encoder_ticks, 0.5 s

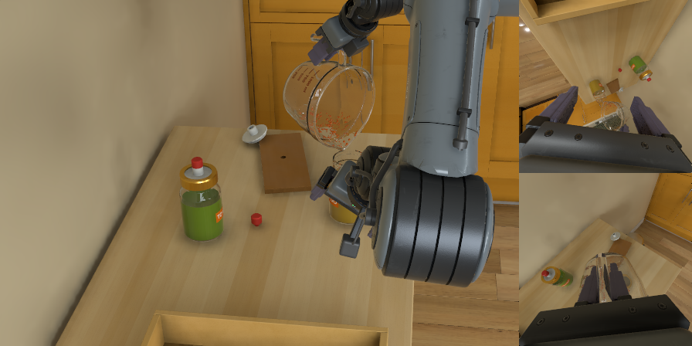R joints -12 62 -35 140 -75 -98 -7, 263 -353 331, 54 -44 -71, -63 -78 0, 19. L joints 2 62 -83 132 11 -28 -29, 169 75 267, 31 -64 -71, 85 -14 50, 94. Torso joints 757. Base. Camera 57 1165 1003, 19 -83 -52, -98 -19 -5
1914,2752,1650,3639,1200,931,1966,19,2065,2756,1107,3548,2177,1732,1723,94,757,0,0,2048

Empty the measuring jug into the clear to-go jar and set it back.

1914,2751,1649,3640,1200,927,1967,0,2066,2755,1107,3547,2176,1732,1723,94,757,0,0,2048
